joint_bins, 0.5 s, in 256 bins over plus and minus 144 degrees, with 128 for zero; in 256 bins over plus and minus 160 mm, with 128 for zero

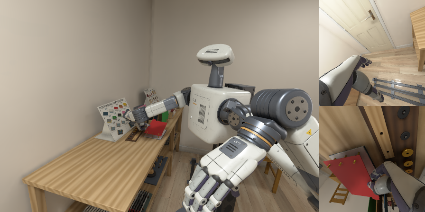R joints 67 7 104 73 57 77 114, 229 -594 62, -100 0 -5, 5 -18 -98, 0, tips 15 41 123, 23 51 125, 6 51 125, -11 43 56, -22 42 51. L joints -3 67 46 123 77 -103 16, 388 464 333, 0 0 -100, -100 0 0, 96, tips 15 12 123, 21 -106 124, 4 -106 125, -13 -107 122, -28 -104 102. Torso joints 690. Base. Camera 592 676 590, -32 -91 -25, -95 32 5

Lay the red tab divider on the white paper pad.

130 130 131 129 131 127 123 0 125 113 141 131 138 135 129 137 135 128 128 128 128 128 128 128 128 128 128 128 128 128 255 128 128 128 128 128 128 128 128 128 128 128 128 128 128 128 128 128 128 128
